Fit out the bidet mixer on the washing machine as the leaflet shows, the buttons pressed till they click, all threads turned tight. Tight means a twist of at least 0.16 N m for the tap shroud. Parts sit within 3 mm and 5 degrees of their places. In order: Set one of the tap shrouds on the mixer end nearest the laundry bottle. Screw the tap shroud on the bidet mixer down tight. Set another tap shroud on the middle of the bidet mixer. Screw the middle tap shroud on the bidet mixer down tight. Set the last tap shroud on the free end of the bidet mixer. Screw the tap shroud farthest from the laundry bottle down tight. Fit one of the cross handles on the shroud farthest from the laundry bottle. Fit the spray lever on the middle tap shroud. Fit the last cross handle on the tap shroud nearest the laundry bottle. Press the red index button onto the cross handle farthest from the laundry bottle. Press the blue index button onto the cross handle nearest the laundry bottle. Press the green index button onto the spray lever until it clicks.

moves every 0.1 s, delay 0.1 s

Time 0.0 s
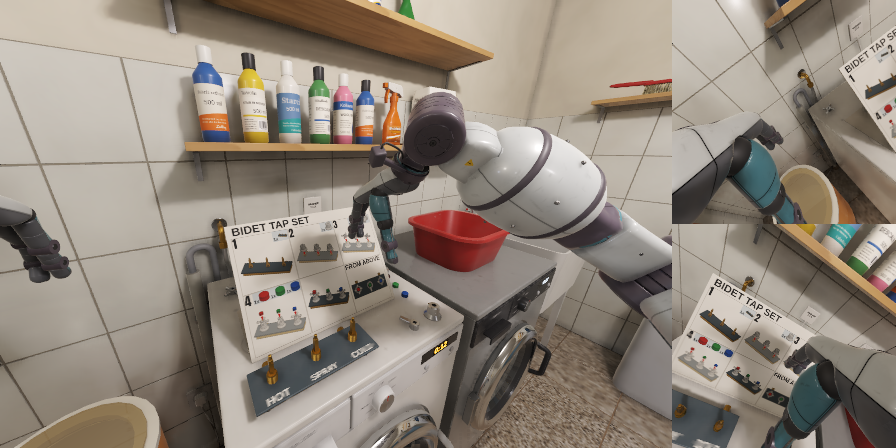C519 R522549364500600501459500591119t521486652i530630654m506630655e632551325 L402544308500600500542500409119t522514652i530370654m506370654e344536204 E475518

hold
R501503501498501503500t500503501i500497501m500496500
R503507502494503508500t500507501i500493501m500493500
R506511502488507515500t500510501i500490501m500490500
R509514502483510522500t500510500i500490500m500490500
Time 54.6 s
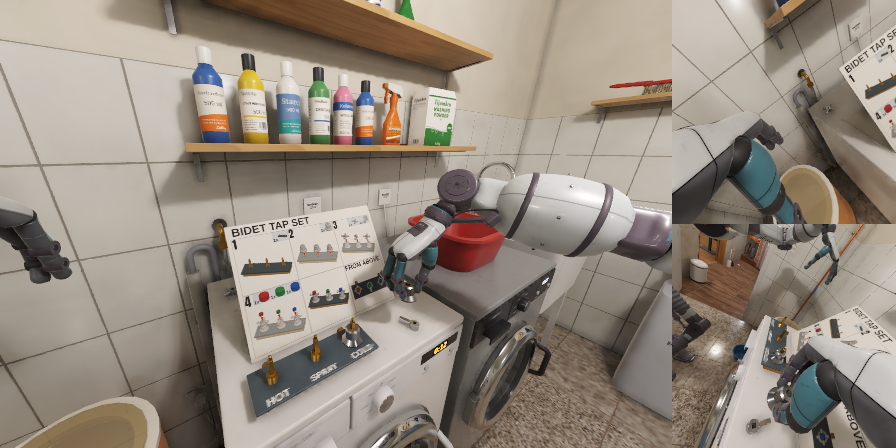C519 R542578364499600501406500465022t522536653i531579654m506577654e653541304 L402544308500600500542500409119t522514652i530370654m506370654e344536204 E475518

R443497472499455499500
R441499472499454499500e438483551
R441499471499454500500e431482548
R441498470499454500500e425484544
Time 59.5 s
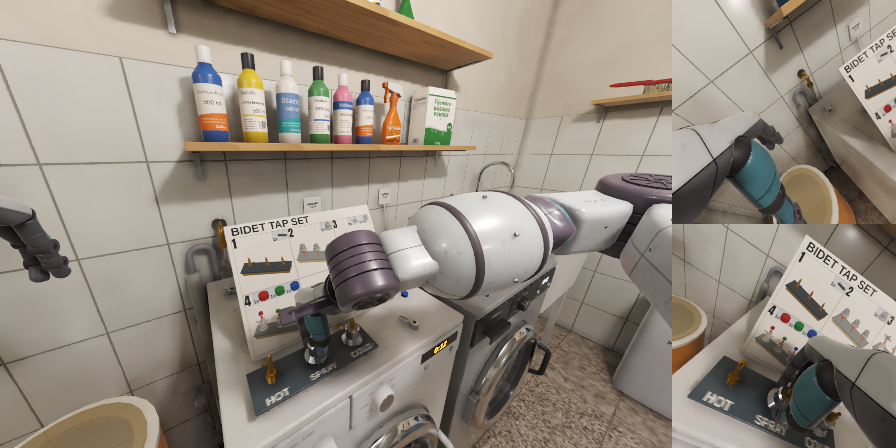C519 R491594338498600500462499593023t521534653i531577654m506577653e615525333 L402544308500600500542500409119t522514652i530370654m506370654e344535204 E475518

R499504500500543498500e442489521
R499504500500532498500
R499504500499517498500
R499504500499506499500
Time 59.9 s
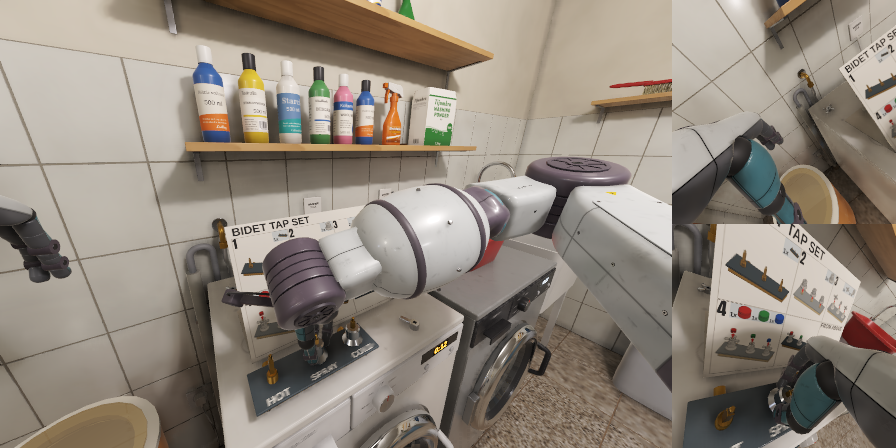C519 R491594338499600501523499597023t520534653i531577654m505578653e594520342 L402544308500600500542500409119t522514652i530370654m506370654e344536204 E475518

hold
hold
Rt503515496i499492497m501495499
R500503500499499500500t501503500i500498500m500499500
R500502500499495500500t500499500i500501500m500501500
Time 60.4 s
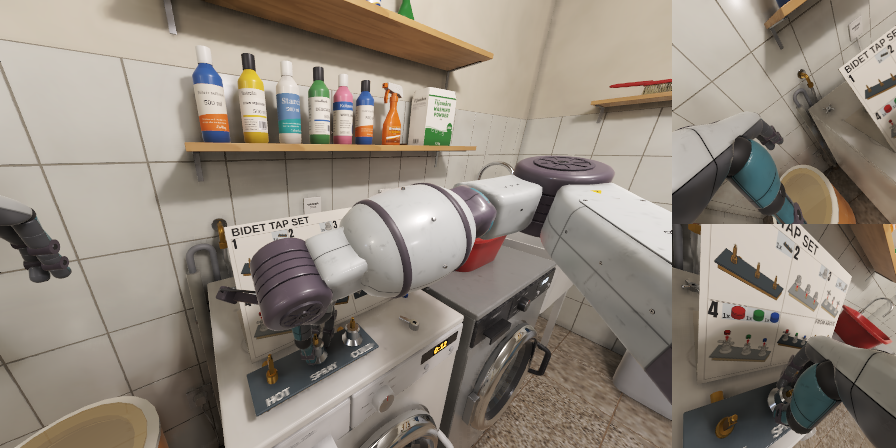C519 R491594338500600501528499596023t520534653i531577654m505578653e591520343 L402544308500600500542500409119t522514652i530370654m506370654e344536204 E475518

R499500500499489501500
R499499500499479501500t500500499m500502500
R500499500499469501500t500499500i500501500e540507487
R501500499499460501500t500497500i500503500m500503500
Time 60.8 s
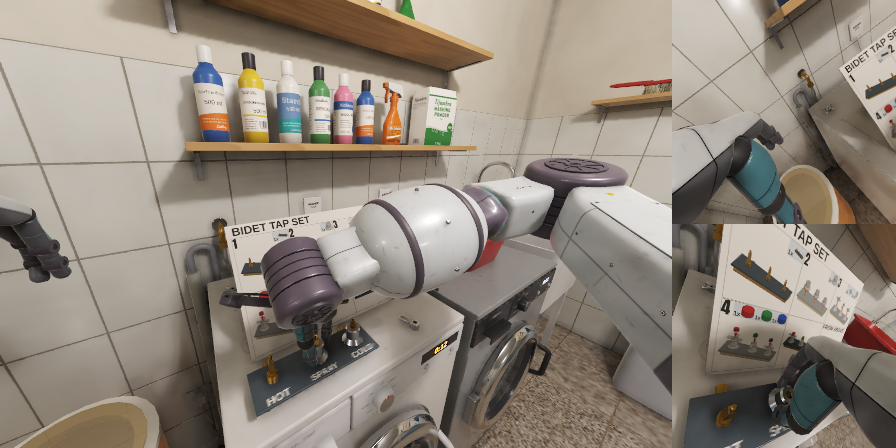C519 R491594338500600500511500599027t520532653i531579654m505579653e597521341 L402544308500600500542500409119t522514652i530370654m506370654e344536204 E475518

R501499499499454502500e558514475
R501500499500453502500
R501499499500456502500t501501500i500502500m500502501e547509474
R501500499499459502500i499503500m501502501
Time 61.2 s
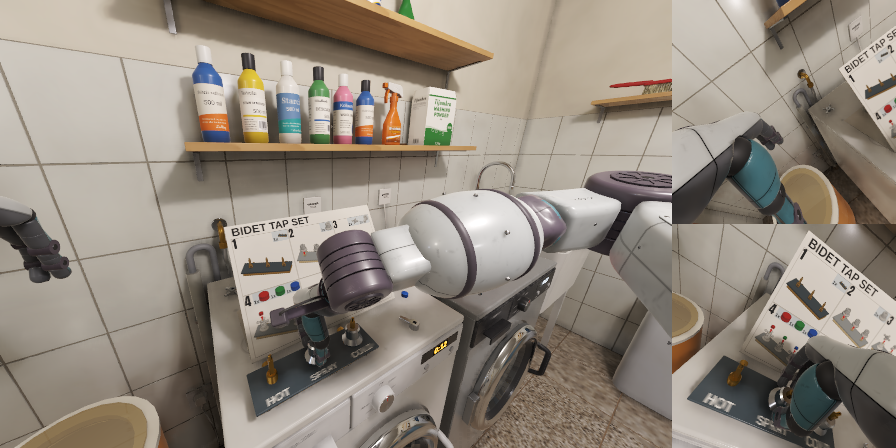C519 R491594338501600500450500586032t520530653i531581654m505582653e617526332 L402544308500600500542500409119t522514652i530370654m506370654e344536204 E475518

R500498500499462502500m501502501e527509483
R500498501499465502500
R501500500498466502500
R501501500498466502500e506505496
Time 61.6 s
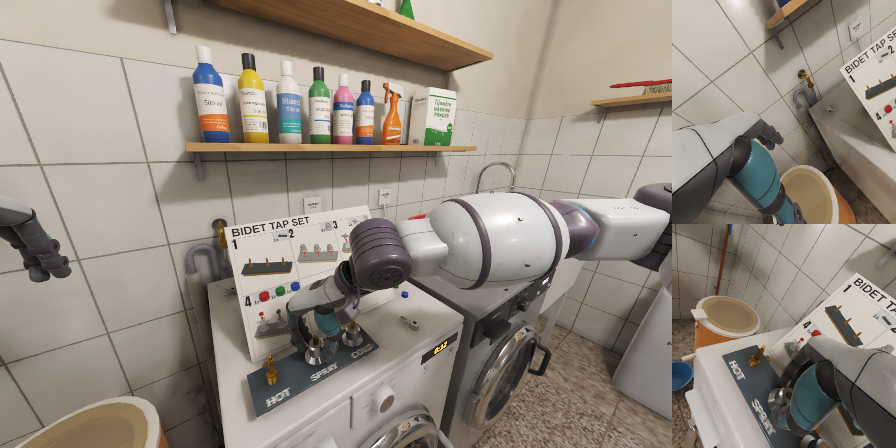C519 R491594337501600501411500545033t521531653i530584654m506584654e629529326 L402544308500600500542500409119t522514652i530370654m506370654e344536204 E475518

R500499501499466501500
R500499500499466501500m500501500e492499505
R500499500499465501500
R500499500499464500500
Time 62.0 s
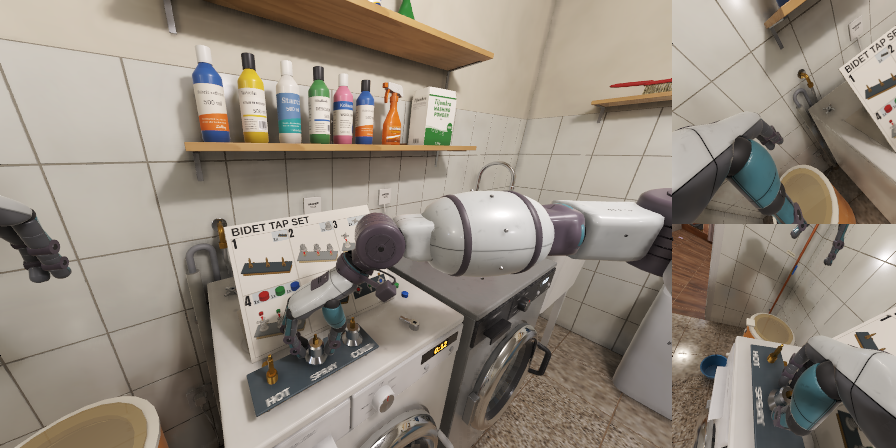C519 R491594337500600501400500496033t521531653i530584654m506584654e629530326 L402544308500600500542500409119t522514652i530370654m506370654e344536204 E475518

R500500500499463500500e479508516
R500500501498458500500
R501499501499451499500e459505525
R500499501499447499500e453502526
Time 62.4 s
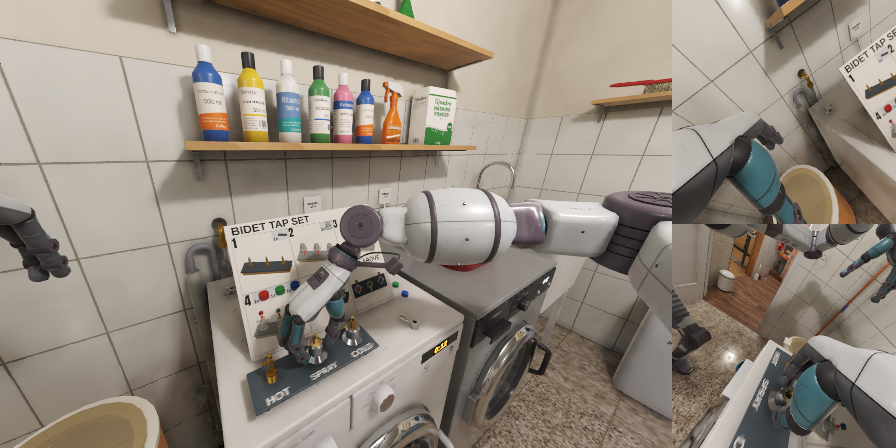C519 R492593337499600501417500444034t521531653i530584654m506585654e620533332 L402543308500600500542500409119t522514652i530370654m506370654e344535204 E475518

R499499500499446499500e446500526
R499500500499445499500
R499499501500444499500e446499520
R500499501500444499500e448495516
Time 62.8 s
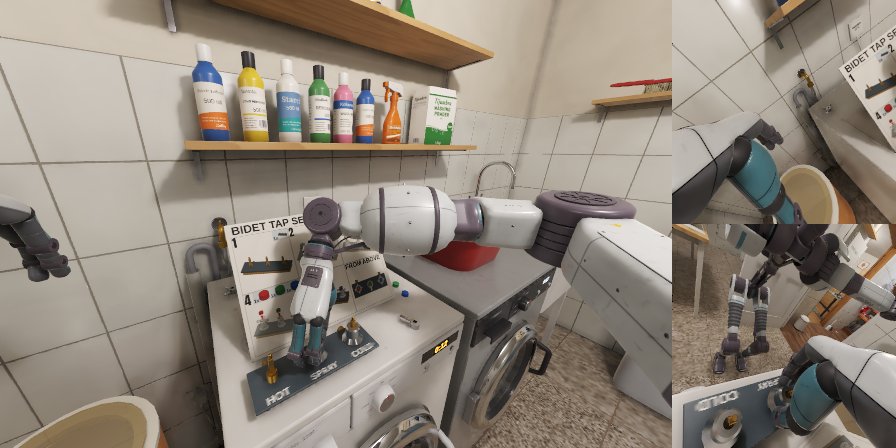C519 R492593337498600500482500402034t521531653i530584654m506585654e601534342 L402543308500600500542500409119t522514652i530370654m506370654e344535204 E475518

R500499500501445498500e449494513
R499500500501450498500e458485508
R498499501501459498500e465467502 Le500500501
R499498501501474498500e478465498
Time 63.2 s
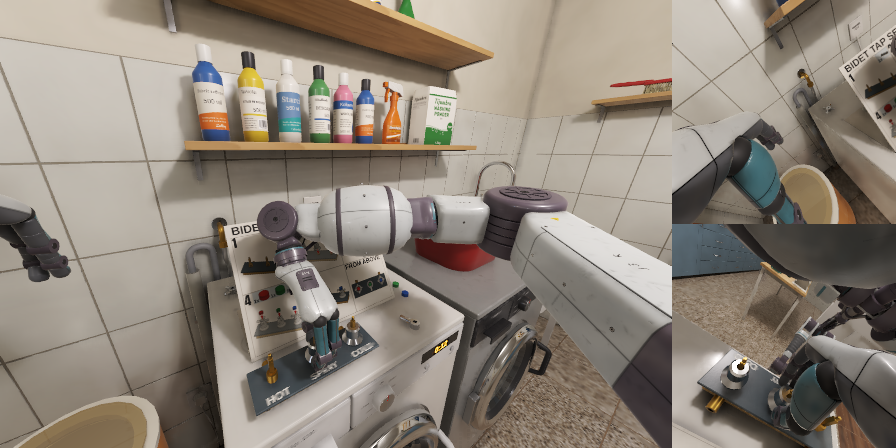C519 R492594338498600499557501418034t521531653i530584654m506585654e582532347 L402544308500600500542500409119t522514652i530370654m506370654e344535204 E475518

R501499499501488498500
R501499500
hold
hold
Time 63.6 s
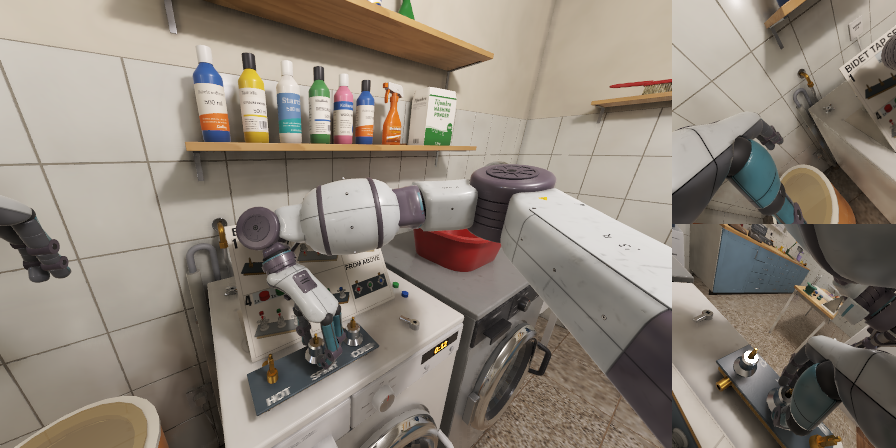C519 R492594338499600500576500435034t521531653i530584654m506585654e576523347 L402544308500600500542500409119t522514652i530370654m506370654e344536205 E475518

hold
R500500499500501500500t501502500i500499500m500499500e499495499
Rt501504500i500497500m500496500e498490498
R500500500500501500500t500504500i500497500e498490498
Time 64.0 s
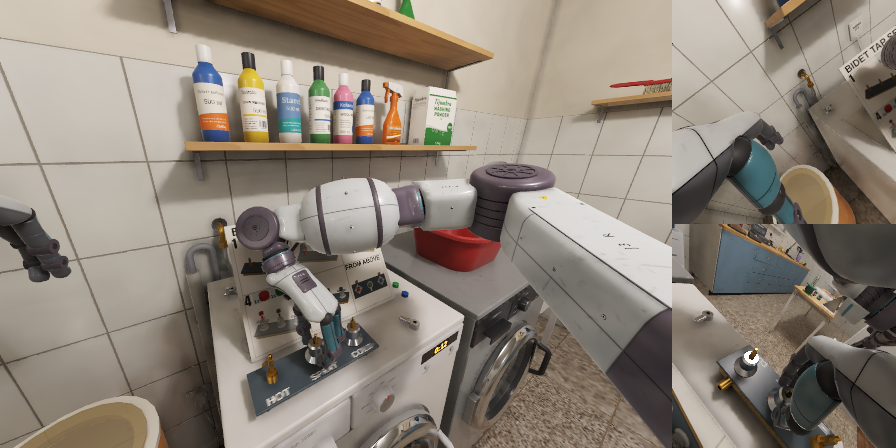C519 R492594338500600500575500434033t521531653i530584654m506585654e576523347 L402544308500600500542500409119t522514652i530370654m506370654e344536204 E475518

R500500500500502500500t500500501i500496500m500496500e499491498
R500500500500505500500t500499500i500496500m500496500e502493498
R501500500500509500500m500496500
R501500500500520500500i500502500m500496500
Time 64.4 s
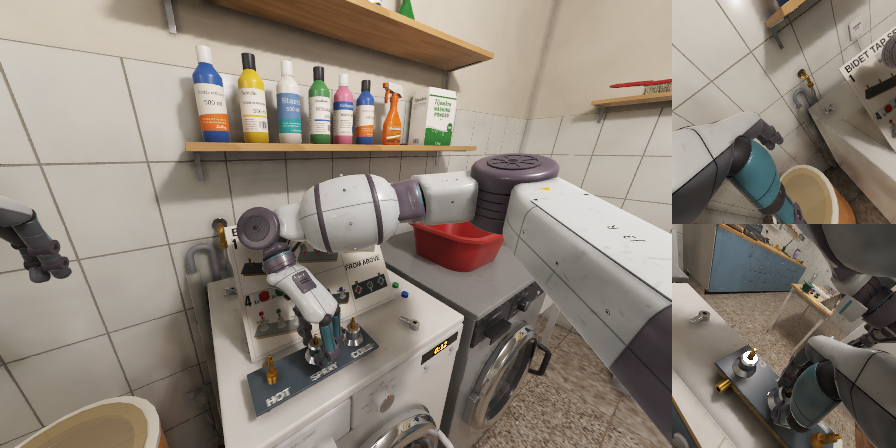C519 R492594338500600500572500431027t521532654i530580654m506580654e576519346 L402544308500600500542500409119t522514652i530370654m506370654e344536204 E475518

R500500499500531500500m500495500e521503497
R500500499500542500500t501506499i500497499m500499499
R500500499500551500500t502515497i500490498m500497498
R500501499499555501500e550509488
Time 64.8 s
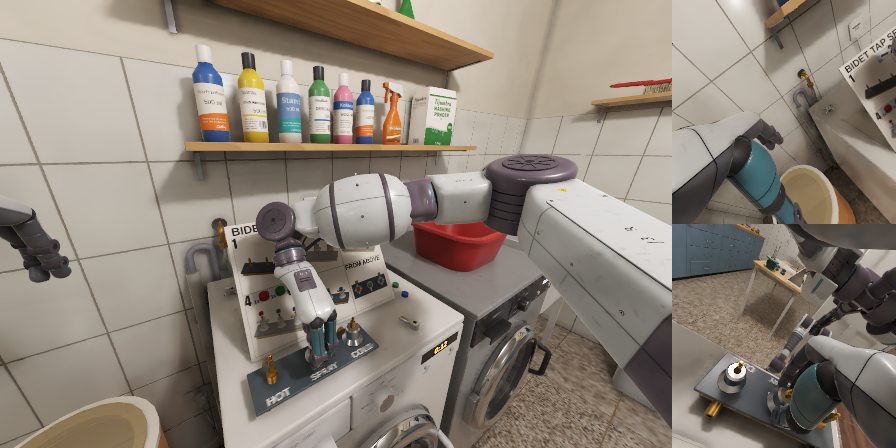C519 R492594337500600501537501407027t521532653i530581654m506577655e584520345 L402544308500600500542500409119t522514652i530370654m506370654e344536204 E475518

R501500499499555501500t502514497m500497499
R500500499500555501500t502515497i500492498m500496499e556502479
R500501499500555501500t503516497i499491498
R500501499500553501500t503517496e550496474
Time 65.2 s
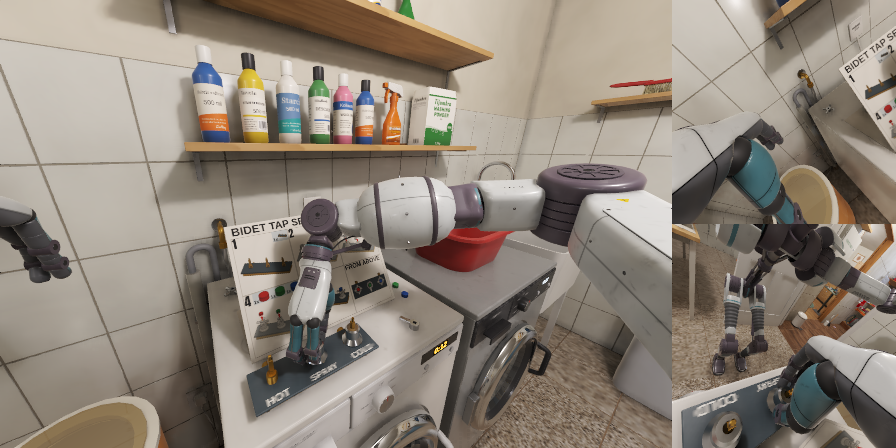C519 R492594337501600501458501409023t520534653i530578654m506577654e604522338 L402544308500600500542500409119t522514652i530370654m506370654e344536204 E475518

R500501499500550501500t503518495i499490497m501495498
R500501498500543501500e534491477
R500501498500536502500t504519495i500489496
R499501499500532501500t504520494i500489496m500494498e518486484
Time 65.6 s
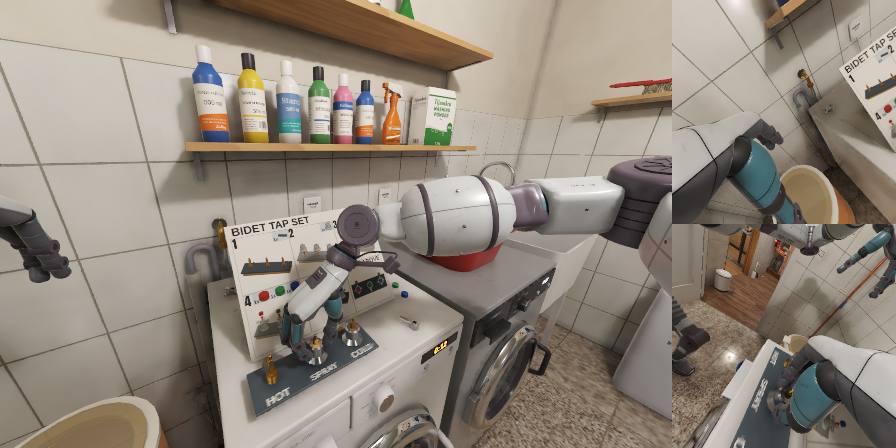C519 R491594337501600500409501460023t520534653i530578654m506577654e621519329 L402544308500600500542500409119t522514652i530370654m506370654e344536204 E475518

R499501499500531500500t505521494i500488496e513490488
R499501498500530500500t505522494i499488496m500493498e511501492
R499502499501529500500t505523493i499487496e510510496
R499502499501529500500e506515500
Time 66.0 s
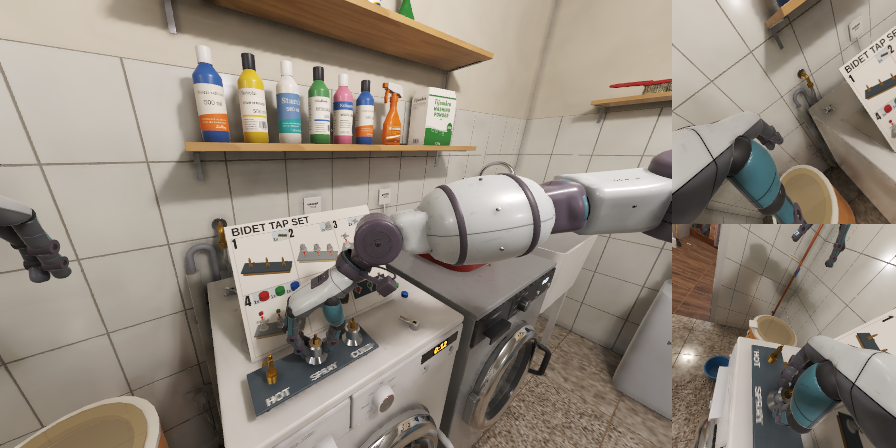C519 R491594338500600499400500505023t520534653i530577654m505577654e627516323 L402544308500600500542500409119t522514652i530370654m506370654e344536204 E475518

R499502499500530499500e503518504
R499502499500532499500e497520508
R499502499501534500500e491521511
R499502499501537500500e484512515
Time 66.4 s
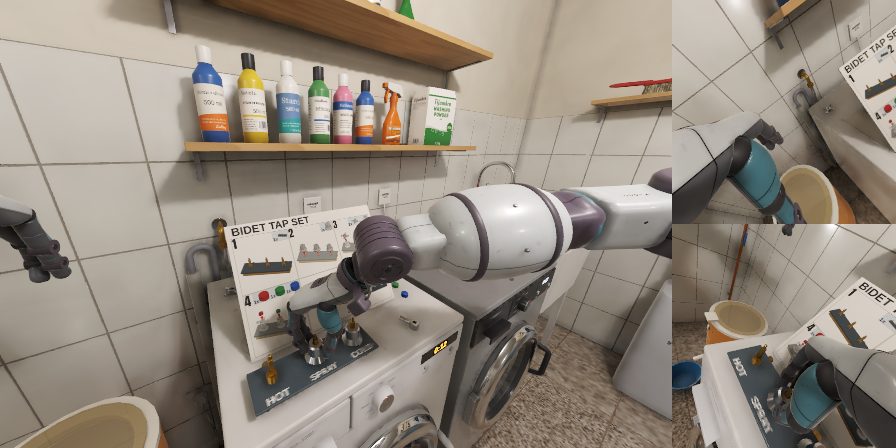C519 R491594338500600499412500548023t520534653i530577654m505577654e628523324 L402544308500600500542500409119t522514652i530370654m506370654e344536204 E475518

R499502500500540499500
R498502500500543498500
R498502500500547498500e448482527
R499502500500550499500
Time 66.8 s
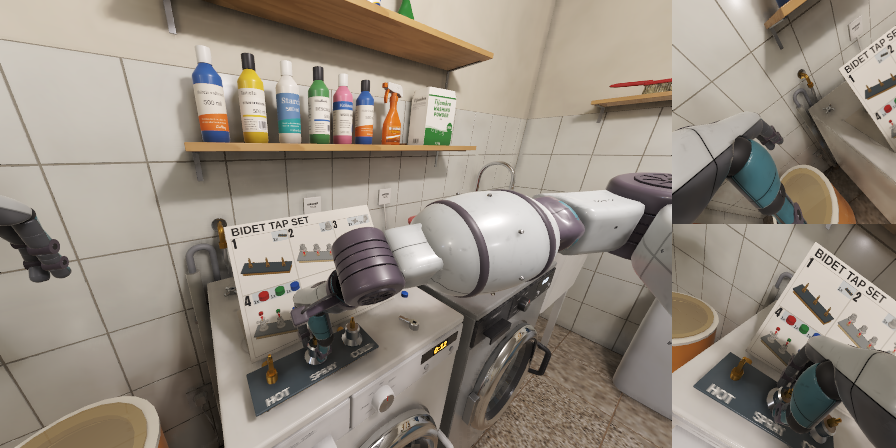C519 R491594338499600500453500588022t521535653i530578654m505577654e618525332 L402544308500600500542500409119t522514652i530370654m506370654e344536205 E475518

R499502501500547498500e439483523
R499502501500539498500
R499501500500526498500
R499501500500512498500
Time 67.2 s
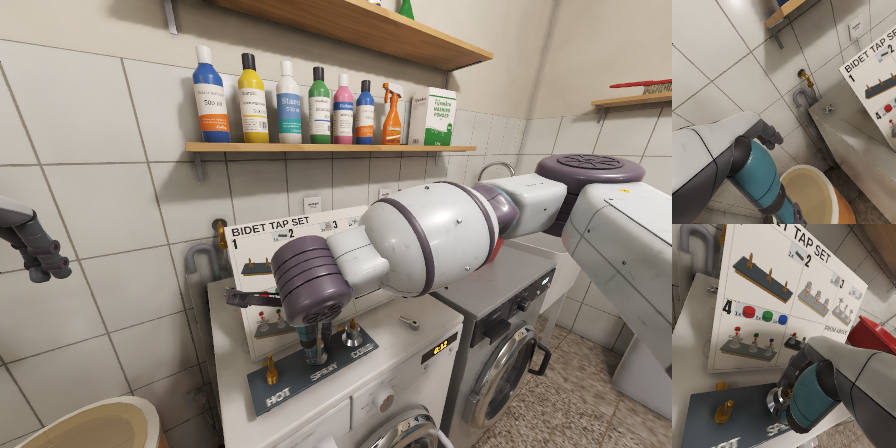C519 R491594338498600500518500598022t521534653i530578654m505576654e597519341 L402544308500600500542500409119t522514652i530370654m506370654e344536205 E475518

hold
hold
Rt504522494m501494498
Rt502511498i500494498m501497499
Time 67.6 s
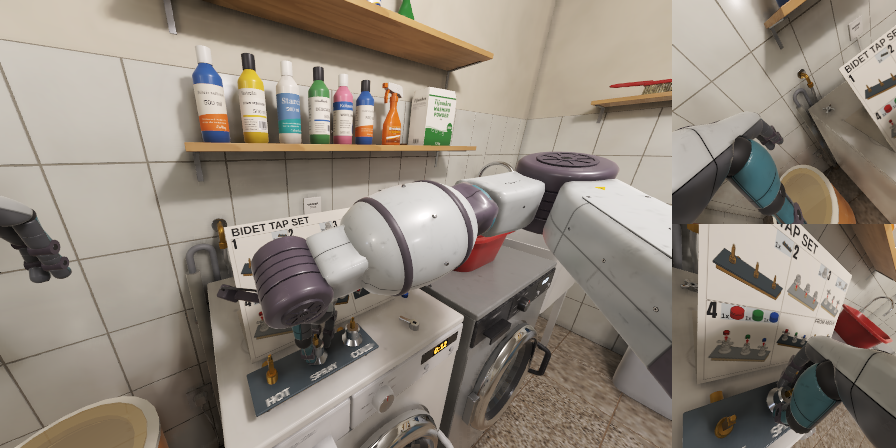C519 R491594338500600500528500596022t521535653i530578654m505577654e592518342 L402544308500600500542500409119t522514652i530370654m506370654e344536204 E475518

R499501501500498500500t500499500i500499500m499500500
R499501501500495500500i500501500m500501500
R499502500499490501500e513500496
R499501499499479501500t501500500i500501500m500502500
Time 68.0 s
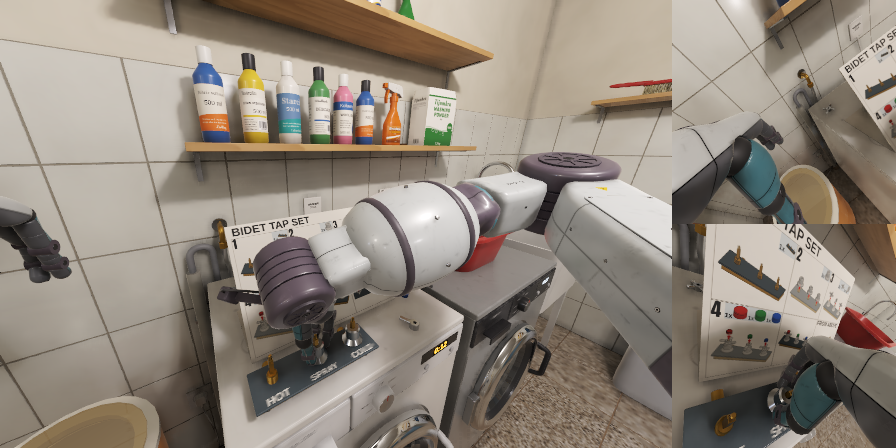C519 R491594338500600500523500597026t520532653i530579654m505577654e592518342 L402544308500600500542500409119t522514652i530370654m506370654e344536204 E475518

R499501499500469501500t500499500i500502500m500502500
R500501499500459501500t500496500i500504500m500504500e550513482
R500500499499453501500
R500499499499453502500t500498500e557516474
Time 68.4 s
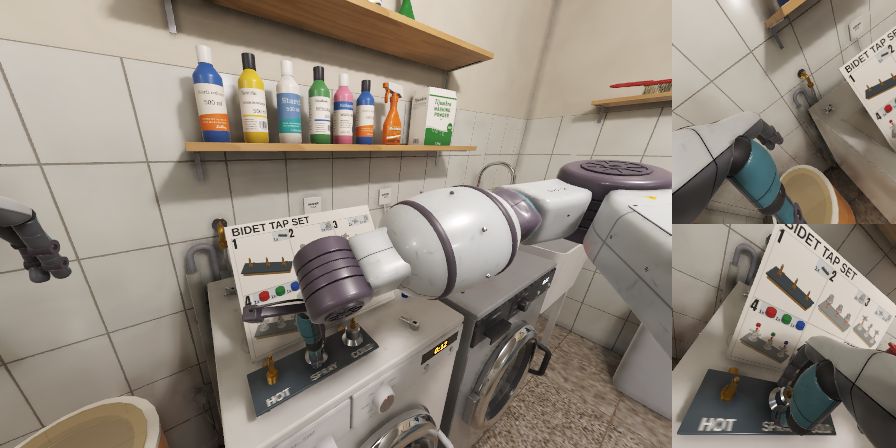C519 R491594338501600500474501596032t520530653i530582654m505581654e606521337 L402544308500600500542500409119t522514652i530370654m506370654e344536204 E475518

R501500499500456502500t501501500i500501500m500503500e547511475
R501499499500459502500t501502500i500501500
R500499499499462502500m501502500e529509483
R500500500498465502500
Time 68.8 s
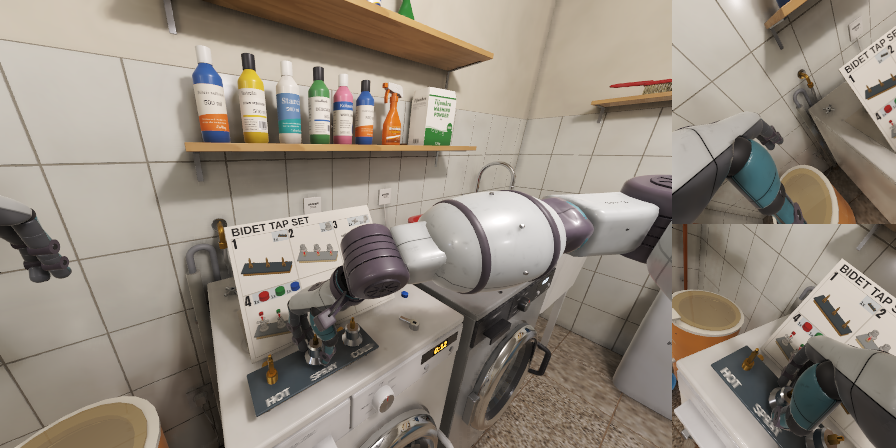C519 R491594337501600501421501562034t521530653i530584654m505584654e624526328 L402544308500600500542500409119t522514652i530370654m506370654e344536204 E475518

R500499500499467502500
R501499501499467502500e507507496
R501499501499467502500e503511500
R500499500499468501500e497519506
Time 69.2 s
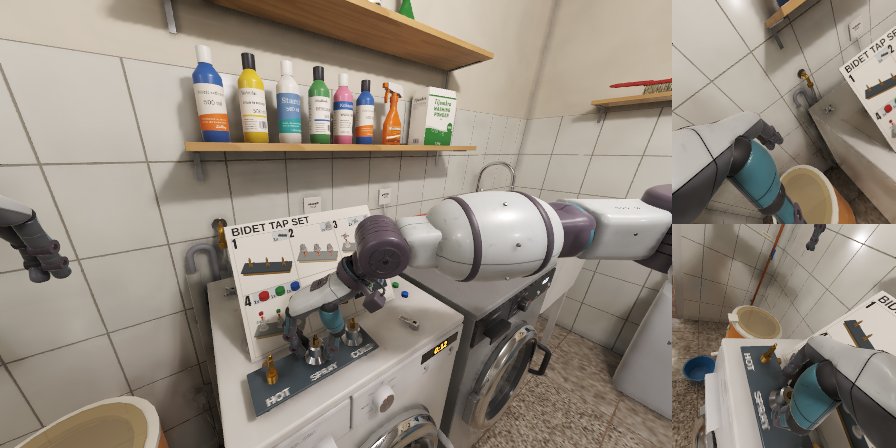C519 R491594337500600501401500517034t521531653i530584654m506585654e630529325 L402544308500600500542500409119t522514652i530370654m506370654e344536204 E475518

R500500500499467500500
R500500500499464500500
R500500500499462501500
R500500500499458500500
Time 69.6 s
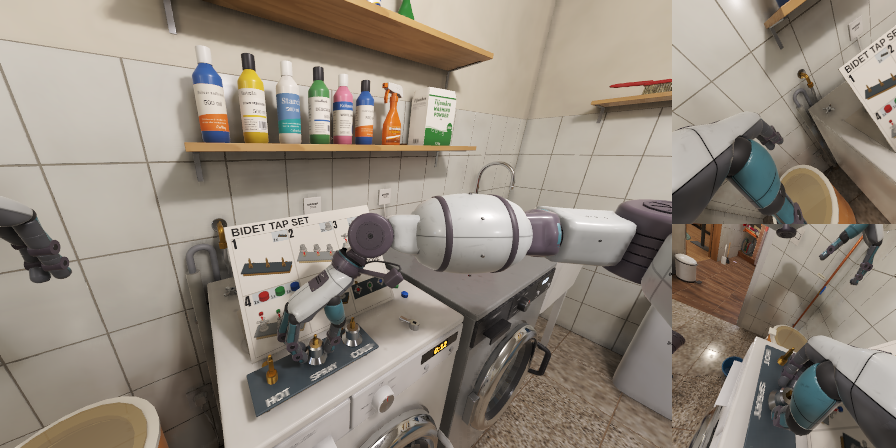C519 R491594337500600501406500467034t521531653i530584654m506585654e626535328 L402544308500600500542500409119t522514652i530370654m506370654e344536204 E475518

R500500500499453500500e463505523
R500499501499448499500
R500499501499446499500t500501500e448501526
R500500501499445499500
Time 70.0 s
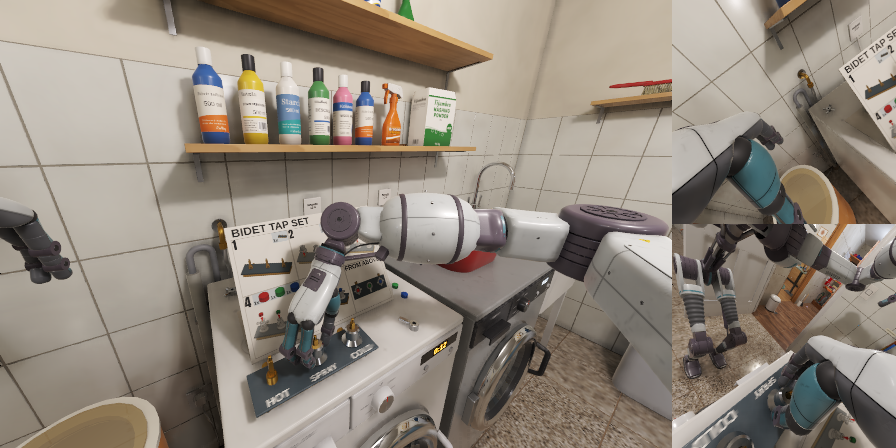C519 R492595337498600501450500413034t521531653i530584654m506585654e612539337 L402545308499600500542500409119t522514652i530370654m506370654e344536204 E475518

R500499501500444499500e444495521
R500499501501444499500e445488517
R499499501501444498500e450487513
R499499501501449498500e456477508
